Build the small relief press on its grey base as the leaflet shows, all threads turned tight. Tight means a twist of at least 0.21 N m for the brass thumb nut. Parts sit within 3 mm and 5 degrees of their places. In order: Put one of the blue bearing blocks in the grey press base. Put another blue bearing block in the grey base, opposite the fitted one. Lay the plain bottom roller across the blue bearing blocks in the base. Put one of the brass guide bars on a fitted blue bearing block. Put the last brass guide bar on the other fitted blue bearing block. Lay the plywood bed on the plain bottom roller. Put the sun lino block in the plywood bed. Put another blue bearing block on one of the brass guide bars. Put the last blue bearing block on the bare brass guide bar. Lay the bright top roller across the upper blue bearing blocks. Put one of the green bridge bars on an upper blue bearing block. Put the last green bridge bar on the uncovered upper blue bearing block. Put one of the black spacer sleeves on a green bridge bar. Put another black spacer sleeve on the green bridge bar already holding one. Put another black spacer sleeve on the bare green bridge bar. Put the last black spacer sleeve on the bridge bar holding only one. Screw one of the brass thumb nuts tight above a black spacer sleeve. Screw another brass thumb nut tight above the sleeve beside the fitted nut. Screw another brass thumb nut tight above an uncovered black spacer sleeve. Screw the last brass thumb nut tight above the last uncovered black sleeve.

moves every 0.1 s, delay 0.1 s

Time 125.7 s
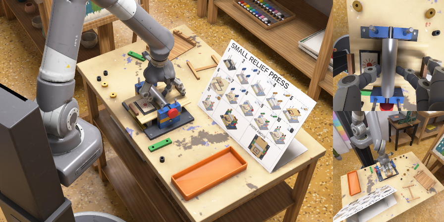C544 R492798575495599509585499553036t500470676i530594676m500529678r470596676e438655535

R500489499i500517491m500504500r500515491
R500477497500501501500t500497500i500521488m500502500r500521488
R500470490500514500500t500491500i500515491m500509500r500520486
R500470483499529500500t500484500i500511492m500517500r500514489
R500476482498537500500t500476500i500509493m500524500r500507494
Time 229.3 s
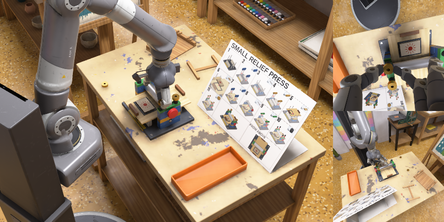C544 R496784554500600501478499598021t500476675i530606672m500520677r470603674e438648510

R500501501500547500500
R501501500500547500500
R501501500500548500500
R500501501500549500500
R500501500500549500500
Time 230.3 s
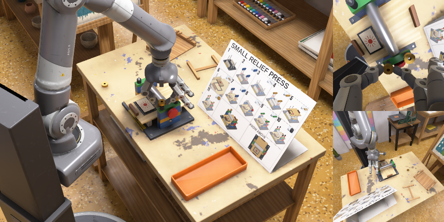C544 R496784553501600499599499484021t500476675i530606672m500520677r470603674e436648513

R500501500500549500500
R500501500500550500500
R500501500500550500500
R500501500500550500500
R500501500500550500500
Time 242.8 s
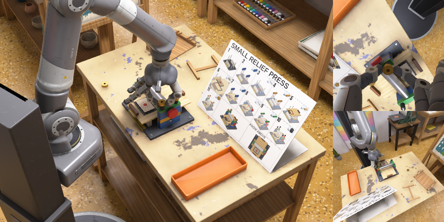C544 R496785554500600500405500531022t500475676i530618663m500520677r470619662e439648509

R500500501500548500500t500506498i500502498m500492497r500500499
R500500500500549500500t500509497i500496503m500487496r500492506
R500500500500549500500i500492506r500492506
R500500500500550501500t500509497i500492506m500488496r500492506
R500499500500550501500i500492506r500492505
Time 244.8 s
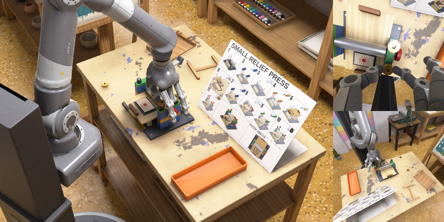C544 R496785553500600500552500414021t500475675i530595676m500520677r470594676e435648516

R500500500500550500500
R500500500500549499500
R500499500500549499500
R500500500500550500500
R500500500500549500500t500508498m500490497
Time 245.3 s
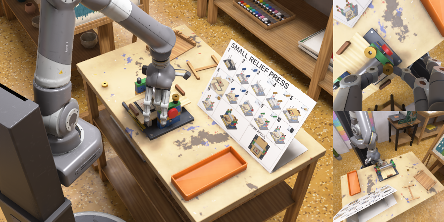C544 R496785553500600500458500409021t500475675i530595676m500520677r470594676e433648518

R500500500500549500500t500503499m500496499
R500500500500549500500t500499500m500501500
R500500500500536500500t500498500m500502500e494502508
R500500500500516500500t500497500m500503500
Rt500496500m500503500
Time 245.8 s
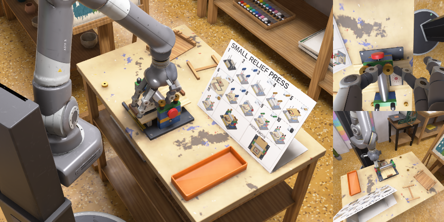C544 R496785553500600500406500467025t500474676i530595676m500522677r470594676e430649522

Rt500496500m500503500
Rt500498500i500508496m500503500r500509496
Rt500499500i500517491m500503500r500519490
R500500500500498500500t500499500i500521488m500503500r500520489
R500500500500496500500i500519487r500518488
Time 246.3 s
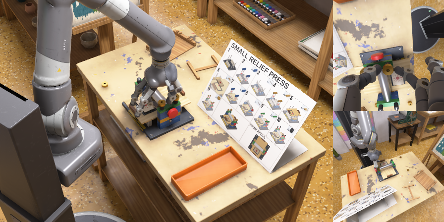C544 R496785553500600500405500467033t500470676i530606671m500526677r470607670e430649522

R500500499500484500500i500511492m500502501r500513490
R500500499500464500500i500505495
R501500499500453500500i500508493r500506495
R501499499500451500500i500505496
R501499500500451500500i500506494
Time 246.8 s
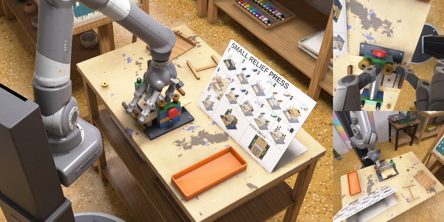C544 R496786553500600500439500421036t500469676i530620662m500529678r470624658e432649519

R501500500500450500500
R501500500500450500500
R501500500500451500500i500502498
R500500500500451500500
R500500501500451500500i500501500
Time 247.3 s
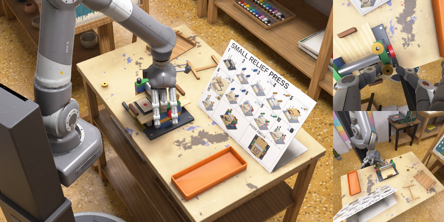C544 R496785553500600500531500405036t500469676i530624657m500529678r470625657e434648517

R501500501500451500500
R501500500500451500500
R501500500500451500500
R500499501500451501500
R500499501500451501500
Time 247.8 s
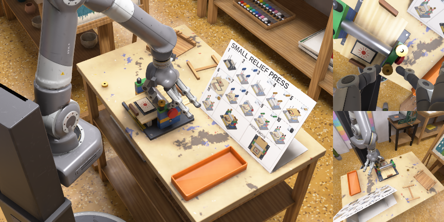C544 R497785553500600500596500471036t500469676i530625657m500529678r470625657e436648515

R500500501500450500500
R500500500500451500500
R500500500500451500500
R500500501500451500500m500501500
R499501501500450500500
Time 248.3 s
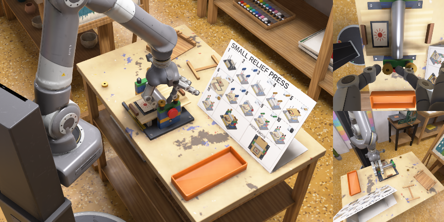C544 R497785553500600500584500555035t500469676i530625657m500527678r470625657e437648513

R499500501500450500500
R499500500500451500500
R500500500500451500500
R500500500500451500500
R499500500500451500500
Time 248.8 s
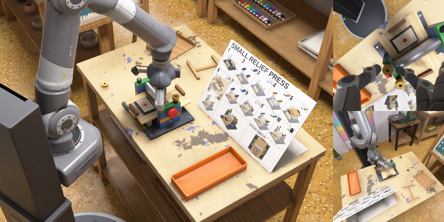C544 R496785554500600500502500600036t500469676i530625657m500529678r470625657e438648512

R499500499500451500500
R499500499500451500500t500505500m500495500
R500500500500452500500
R500500500499453500500t500505500m500495500
R500500499499453500500t500502500m500495500
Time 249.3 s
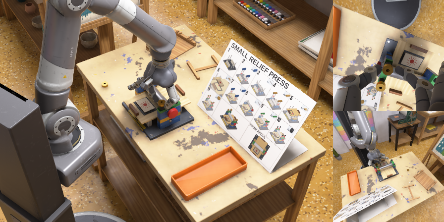C544 R496785554500600501419500559030t500472676i530625657m500526678r470625657e439648510

R500500499500456500500t500502499i500499501m500496499r500499500
R500500500500486500500t500505498i500496503m500492497r500496503
R500500501500525500500t500509497i500492507m500488495r500493506
R500500501500544500500i500492507r500492506
R500499500500548500500t500509497i500492506m500488496r500492506
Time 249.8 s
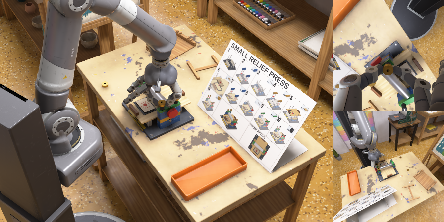C544 R496786554500600500406500534022t500475675i530620661m500520677r470620661e440648510

R500499501500548500500i500492506r500492506
R500499501500549500500i500492506r500492505
R500499501500549500500i500492505r500492505
R501499500500550500500r500492505
R501499500500550500500t500509497i500497502r500492505
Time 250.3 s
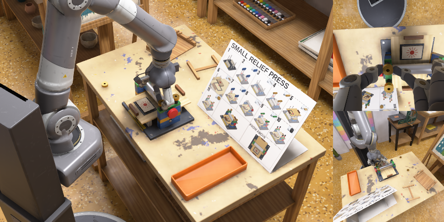C544 R496786554500600500474500596021t500475675i530607670m500519677r470607669e439648512

R500499500500549500500i500496502r500492505
R501499500500549500500i500495503r500492504
R501500500500549500500i500497502
R501499500500549500500i500497501
R500499500500550500500i500499500r500497501
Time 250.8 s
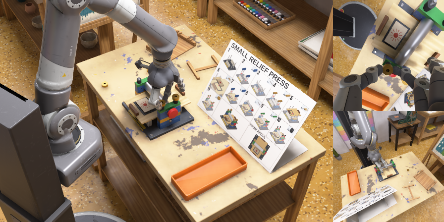C544 R496786554499600500565500576021t500475675i530603673m500519677r470597675e438648513

R500500500500549499500
R501499500500549500500i500497501m500489496
R501499500500550500500
R500500500500549500500i500495502
R500499500500549500500
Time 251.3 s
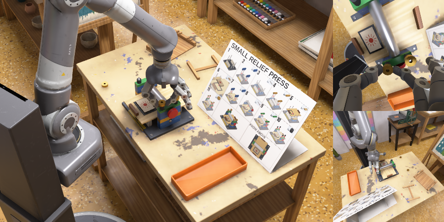C544 R497786553500600500599500490021t500475675i530598675m500519677r470594676e436648515

R500499500500550500500
R500500500500550500500
R500500500500549500500
R500499500500549500500
R500499500500549500500
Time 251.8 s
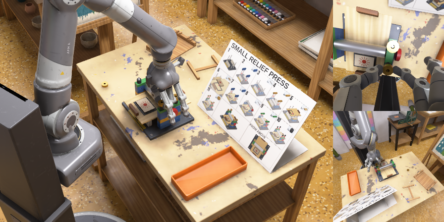C544 R496786553499600500548500412021t500475675i530596676m500519677r470594676e435648517

R500500500500549500500
R500500500500550500500
R500499500499549500500
R500499500499549500500
R499500500500550500500t500507498i500499500m500492497
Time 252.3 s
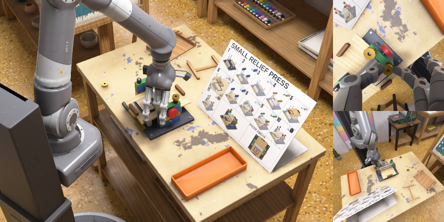C544 R496786553500600500455500411021t500476675i530596676m500520677r470594676e433649519

R499500500500550500500t500502499m500497499
R500500500500548500500t500499500i500501500m500501500
R500500500500532500500t500498500i500501500m500502500
Rt500496500m500503500
Rt500496500m500504500
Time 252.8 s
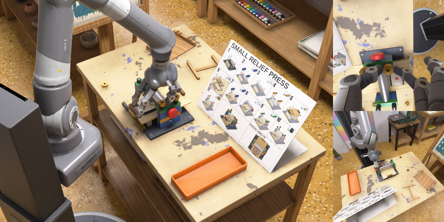C544 R496786553500600500405500468025t500474675i530596676m500522677r470594676e431649521

R499500500500500500500m500503500
Ri500513493m500504500r500514493
Ri500517490r500517491
R500500500500498500500t500499500i500520488m500503500r500517490
R500500500500482500500i500516489m500502501r500516489
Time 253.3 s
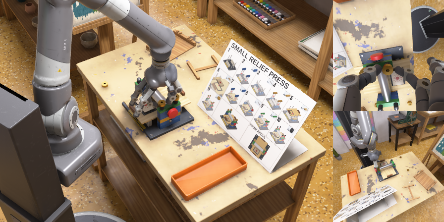C544 R496786553500600500405500467033t500470675i530608669m500527677r470607670e431649521

R501500499500462500500i500512491r500514490
R501500499500453500500i500508494r500511492
R501499500500451500500r500506495
R501499500500451499500i500502498
R501500500500451500500
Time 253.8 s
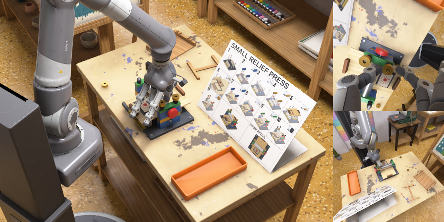C544 R496786553500600500455500411036t500470675i530624658m500529678r470623658e433649518

R501500500500450500500i500502498
R501500500500450500500r500502498
R500500500500451500500i500504496
R501500500500451500500
R501500500500451500500
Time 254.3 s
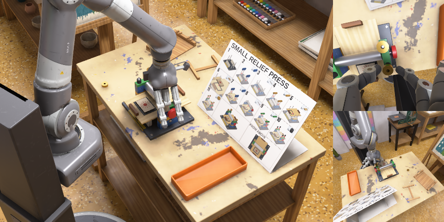C544 R496786553500600500540500408036t500470675i530622659m500529678r470623659e435648517

R500500501500451500500
R500500501500451500500i500504496
R501499500500451501500
R501499500500451501500
R500500501500451500500
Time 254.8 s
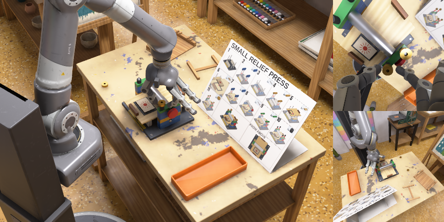C544 R497786553500600500600500490036t500470675i530622659m500529678r470623659e437648515

R499500501500451500500
R499500500500450500500
R500500501500450500500
R500501502500451500500m500502500
R499500501500451500500m500502500
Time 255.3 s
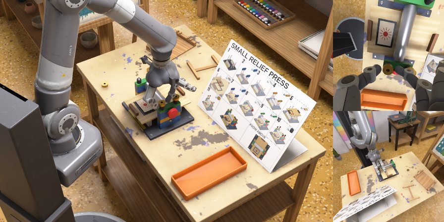C544 R496786554500600500571500570034t500470675i530622659m500527678r470623659e438648513

R499500500500451500500m500501500
R500500500500451500500
R500500500500451500500
R499500500500451500500
R499500499500451500500
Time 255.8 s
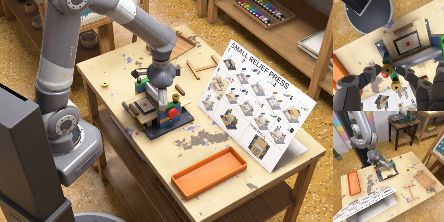C544 R496786554500600500473500596036t500470675i530622659m500529678r470623659e439648511

R499500499499451500500t500506500i500503497m500492500r500502498
R500500499499452500500t500501500m500497499
R500500499500453500500t500508498i500500499m500487496r500499500
R500500499500453500500t500504500i500503497m500495500r500502498
R500500499500454500500m500498501
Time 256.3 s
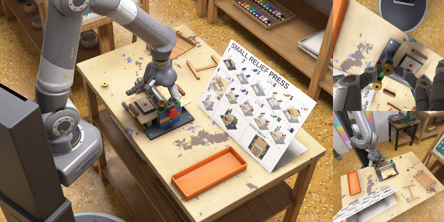C544 R496786554500600500406500534024t500474675i530620661m500521676r470620661e440648509

R500500500500470500500t500502500m500496500
R499500500500489500500t500510496i500501499m500482492r500501499
Rt500518492i500497502m500470485r500496503
Rt500520492i500494505m500470485r500493506
R500499500500502500500t500521492i500494505m500469486r500493505
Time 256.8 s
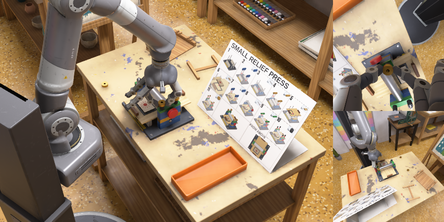C544 R496786553500600500400500498020t500476675i530616665m500519676r470616664e440648509

R500499501500518500500i500496503m500470486r500495504
R500499501500538500500i500496503r500496503
R500499501500547500500r500494504
R500499501500549500500r500497502
R501499501500550500500
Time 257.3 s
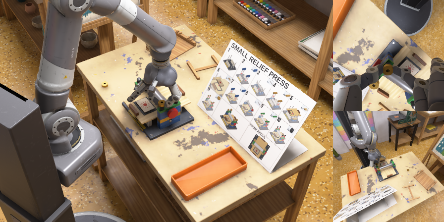C544 R496786554500600500411500545020t500476675i530610669m500519677r470609669e440648510

R501499501500549500500i500499501r500499500
R501499501500549500500
R501499501500549500500r500498501
R501499501500549500500r500495503
R501499500500549500500
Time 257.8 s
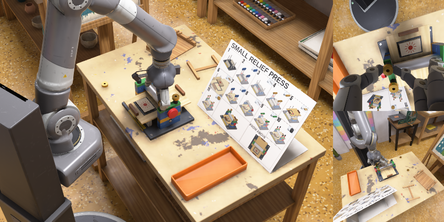C544 R496786554500600500496500600020t500476675i530606671m500519677r470606671e439648512

R501499500500549500500
R501499500500550499500
R501499500500550499500
R501499500500549500500
R501499499500549500500
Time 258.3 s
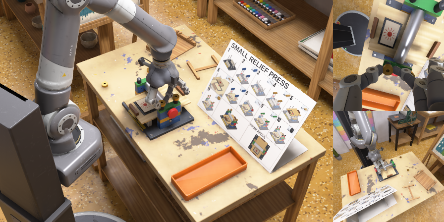C544 R496786554500600500580500560020t500476675i530606671m500519677r470601674e438648514

R501499499500549500500
R501499499501549500500
R501499499500549500500
R500499499500548500500
R500499499500542500500
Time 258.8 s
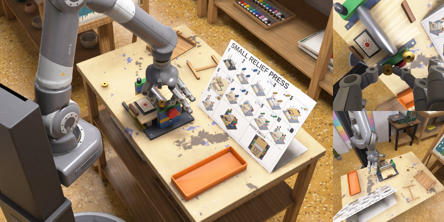C544 R497786553500600500597500478020t500476675i530606671m500519677r470601674e437648515

R500499499500535500500
R500499500500532500500
R500499500500531500500
R500499499500531500500
R500499500500531500500
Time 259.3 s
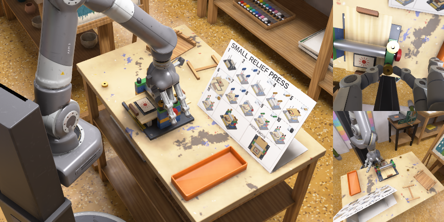C544 R496786553500600500554500416020t500476675i530606671m500519677r470601674e435648516

R500499500500531500500
R500499500500531500500
R499499500500531500500
R499499500500531500500
R499499500500532500500
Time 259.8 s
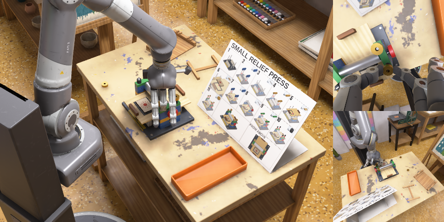C544 R496786553500600500497500400020t500476675i530606671m500519677r470601674e434648517

R499499500500532500500
R499500500500531500500
R499500500500532500500
R500499500500533501500
R500500500500531501500
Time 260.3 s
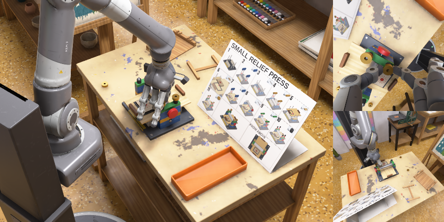C544 R496786553500600500441500419021t500476675i530606671m500519677r470601674e433649519

R500500500500520500500
hold
R502500497500502500500
hold
R502500497500501500500
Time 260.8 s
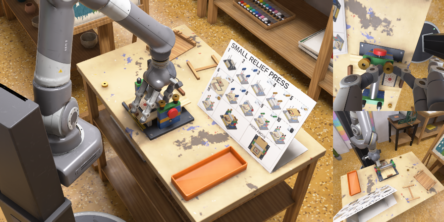C544 R495786554500600500423500436020t500476675i530606671m500519677r470601674e432649520

R502500497500509500500
R502500497500519499500
R502500497499523499500e495501506
R502500496499523500500
R501500497500515500500
